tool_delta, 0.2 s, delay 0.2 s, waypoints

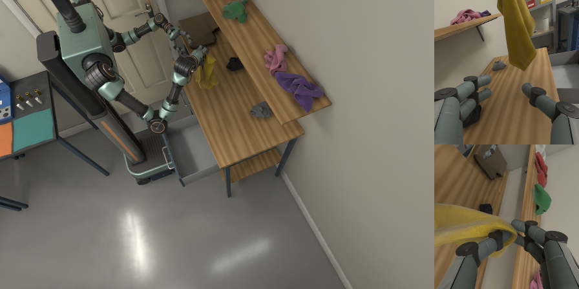R -125 928 968, 29 51 81, 37 -84 40, 0, tips 0 -1 143, 12 14 146, -12 15 147. L -259 1092 1216, 67 25 -70, -73 37 -57, 44, tips 0 31 145, 12 -30 147, -12 -30 146. Base. Camera 2148, -6 90 44, 100 6 0

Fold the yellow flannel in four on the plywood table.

R551577511485506516500t500516490i500485494m500483493 L509493493502505499501t500500500i500500500m500500500 B500500500
